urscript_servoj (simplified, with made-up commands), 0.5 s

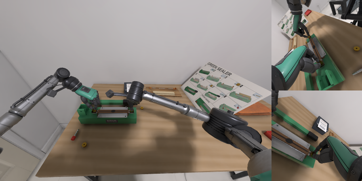R joints 64 35 -63 114 30 -97 73, 511 -79 98, -1 1 -100, 98 -19 -1, 0, tips 15 38 125, 16 56 126, 6 43 74, -10 40 66, -21 39 60. L joints 68 31 -47 70 92 -94 -72, 550 138 98, 0 0 -100, 22 97 0, 0, tips 15 -38 124, 16 -56 126, 6 -44 74, -10 -40 66, -21 -39 60. Torso joints 231. Base. Head -12 29. Camera 152 -18 496, 78 -18 -60, -20 -98 3
right: servoj([1.1184, 0.6023, -1.1015, 1.9883, 0.5295, -1.6898, 1.2828])
right: rq_move(255)
right: set_thumb([0.015, 0.038, 0.125])
right: set_index([0.016, 0.056, 0.126])
right: set_middle([0.006, 0.043, 0.074])
right: set_ring([-0.010, 0.040, 0.066])
right: set_little([-0.021, 0.039, 0.060])
left: servoj([1.1802, 0.5380, -0.8146, 1.2287, 1.6034, -1.6338, -1.2566])
left: rq_move(255)
left: set_thumb([0.015, -0.038, 0.124])
left: set_index([0.016, -0.056, 0.126])
left: set_middle([0.006, -0.044, 0.074])
left: set_ring([-0.010, -0.040, 0.066])
left: set_little([-0.021, -0.039, 0.060])
set_torso([0.231])
set_base([0.000, 0.000, 0.0000])
set_head([-0.2040, 0.5033])

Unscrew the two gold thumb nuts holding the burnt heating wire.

right: servoj([1.1257, 0.7147, -1.1147, 2.0012, 0.6703, -1.4191, 0.9676])
right: rq_move(254)
right: set_thumb([0.015, 0.037, 0.124])
right: set_index([0.016, 0.055, 0.126])
right: set_ring([-0.010, 0.040, 0.065])
left: servoj([1.0727, 0.6371, -0.7775, 1.4285, 1.5130, -1.4292, -0.8968])
left: set_index([0.016, -0.056, 0.125])
left: set_ring([-0.010, -0.040, 0.065])
set_base([0.000, 0.000, -0.0001])
